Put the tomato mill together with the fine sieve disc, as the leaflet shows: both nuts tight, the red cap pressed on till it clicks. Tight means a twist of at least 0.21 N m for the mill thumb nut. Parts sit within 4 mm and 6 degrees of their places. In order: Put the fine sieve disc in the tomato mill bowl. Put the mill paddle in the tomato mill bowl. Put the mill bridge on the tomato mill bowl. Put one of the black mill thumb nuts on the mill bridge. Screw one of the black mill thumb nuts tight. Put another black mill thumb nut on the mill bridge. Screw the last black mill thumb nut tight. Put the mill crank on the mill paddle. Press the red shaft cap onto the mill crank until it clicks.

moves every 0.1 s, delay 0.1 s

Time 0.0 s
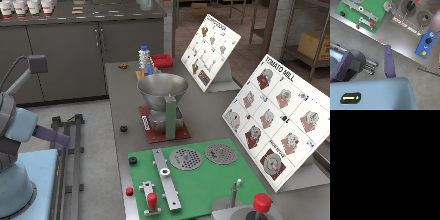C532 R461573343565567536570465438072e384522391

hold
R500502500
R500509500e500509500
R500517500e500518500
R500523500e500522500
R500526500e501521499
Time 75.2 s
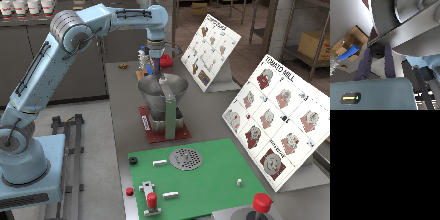C532 R492619517501600500483501401026e432564461

hold
R498500501500518500490
R496500502500536500500
R496500503500546500500
R496500503500549500500
R497500504500550500500
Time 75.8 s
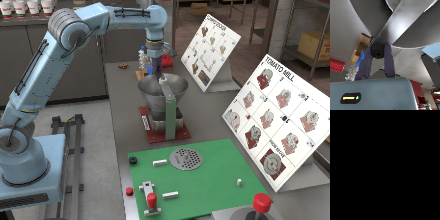C532 R491620517501600500450501413025e430563463

R497500505500552499500
R498500505500551499500
R499500506500551499500
R501500506500551499500
R502500506500553499500
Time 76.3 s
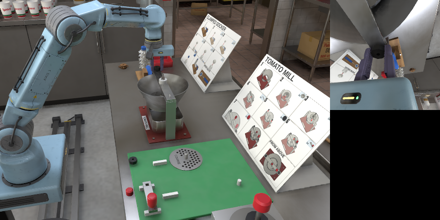C532 R489620520501600500400501500025e426562468

R503500505500553499500
R504500505500553499500
R505500504500554499500
R505500503500553499500
R506500502500553499500
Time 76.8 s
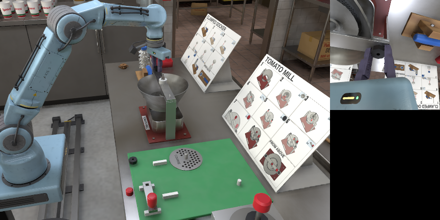C532 R491620522501600501446500584025e425563474

R506500501500553499500
R506499499500553500500
R506499498500554500500
R505499497500554500500
R505499496500554499500
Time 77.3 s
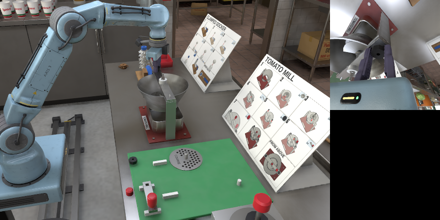C532 R494620523501600500541499591025e424564480

R504499496500550499500e499501503
R503499496500543499500e499500502
R502499496500537499500
R501499497500531499500
R501499497500525499500
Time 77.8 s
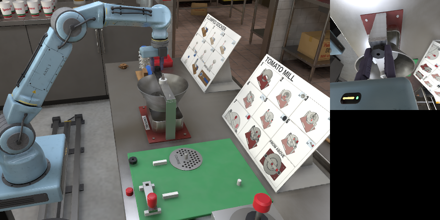C532 R496620521501600500596499527025e424565482

R500499497500522499500
R500499498500519499500
R500499498500516500500
R500499499500510500500
R500499499500505500500
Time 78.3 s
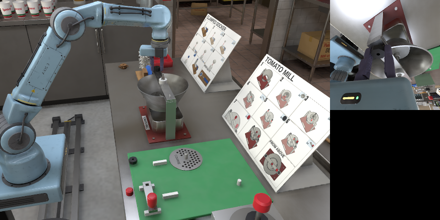C532 R496620520501600500600499492025e422565484

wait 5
R500498499
hold
hold
R500498498500509500500
R500498498500516500500
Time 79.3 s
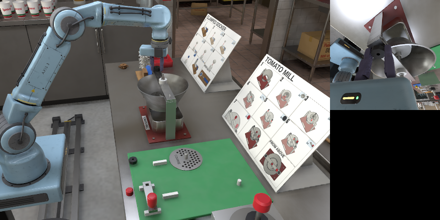C532 R496620519501600500599499486025e422565484

R500498498500513500500
R500498499500506500500
hold
hold
R500498500500501500510
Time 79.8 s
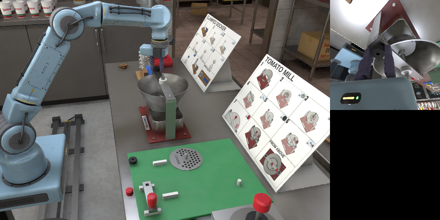C532 R496620519501600500596499471026e422565485

hold
hold
R499501500500501500500
R500501500
R501501500
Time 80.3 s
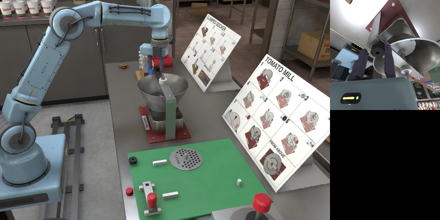C532 R496619519501600500595499470036e421565484

hold
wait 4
R500501500
hold
hold
hold
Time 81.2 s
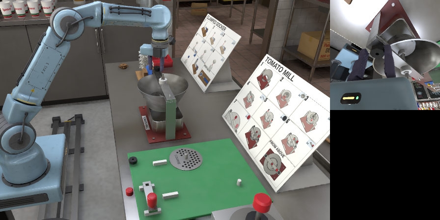C532 R496620519501600500595499470036e422565485

R500495500
R500488500
R499478497500498500500
R498471491500495500500
R496469481500490500500
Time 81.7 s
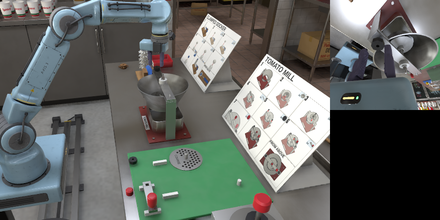C532 R496613518501600500596499472036e422564484

R494473471500487500500
R491482459500484500500
R489492452500483500500
R489497448500482500500
R488499447500482501500
